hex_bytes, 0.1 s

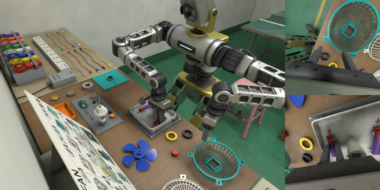R 100 691 694, 11 98 -14, -61 18 77, 17. L 283 619 549, 0 100 0, -60 0 -80, 64. Base. Camera 718, 1 62 79, 100 -2 0

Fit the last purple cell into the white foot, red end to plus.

8008007FA80D7FC801B678008008008008008006BB800800800
